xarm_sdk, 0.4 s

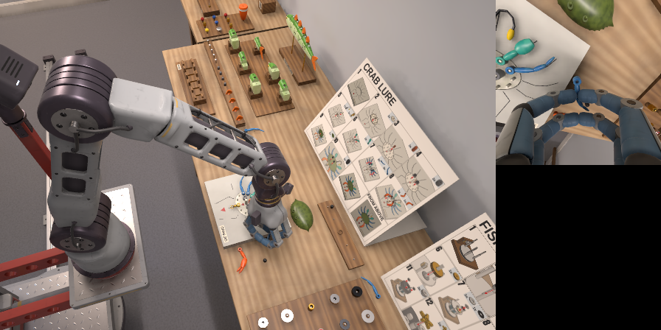R 749 -156 46, -4 -22 -98, 53 -83 16, 1, tips 18 -9 131, 18 8 131, -18 6 130, -18 -6 130. Camera 577 -514 929, 18 55 -82, 95 -30 1
arm.set_servo_cartesian([748.9, -155.5, 45.6, 170.5, 8.6, 31.3])
arm.set_gripper_position(5)
arm.move_thumb(18.4, -9.1, 130.8)
arm.move_index(18.4, 7.7, 130.9)
arm.move_middle(-18.4, 6.2, 130.2)
arm.move_ring(-18.4, -5.8, 130.0)

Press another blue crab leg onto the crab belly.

arm.set_servo_cartesian([740.9, -113.7, 39.5, 170.8, 8.7, 75.9])
arm.set_gripper_position(3)
arm.move_thumb(18.4, -5.3, 128.6)
arm.move_index(18.4, 1.7, 127.8)
arm.move_middle(-18.4, 1.4, 127.7)
arm.move_ring(-18.4, -0.6, 127.5)
